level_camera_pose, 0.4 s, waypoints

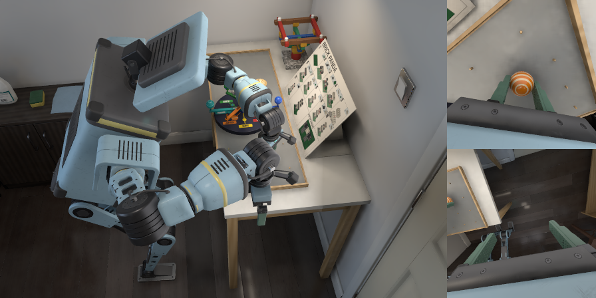R 71 978 605, 0 100 0, 11 0 -99, 110. L 146 1259 993, 0 100 -1, -63 0 -78, 45. Base. Camera 1299, -2 77 63, 100 3 0
R518745401500600500511500401110 L536815498500600499437500422045 B500500500

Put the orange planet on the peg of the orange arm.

L537802498500600499437500422042
